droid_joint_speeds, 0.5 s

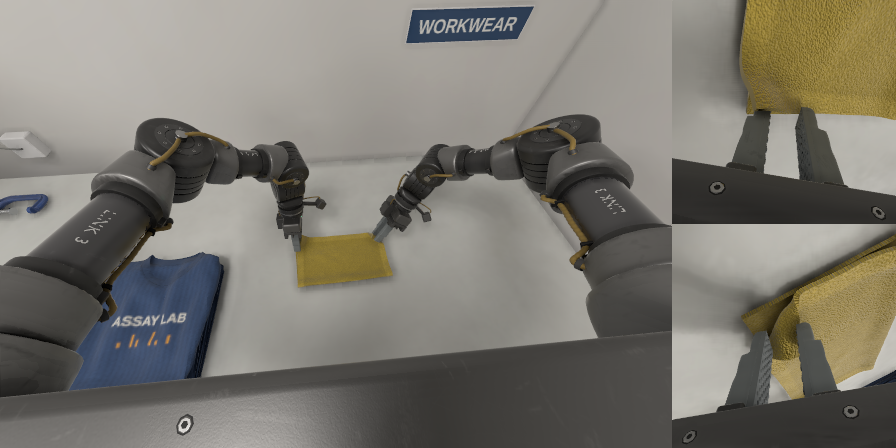R joints 82 26 -125 72 -35 35 60, 527 -174 793, -25 50 -83, -96 0 30, 22. L joints 84 -2 -126 61 -62 26 66, 516 80 792, -29 0 -96, -96 0 29, 21. Torso joints 768. Base. Head -5 55. Camera 122 -6 1453, 57 -5 -82, -9 -100 0

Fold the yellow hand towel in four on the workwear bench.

[0.08, 0.00, -0.02, 0.18, 0.00, -0.39, -0.01, 0.73, 0.03, 0.11, 0.07, 0.29, 0.09, -0.42, 0.17, 0.73, 0.000, 0.000, 0.000, 0.000, 0.00, 0.00]
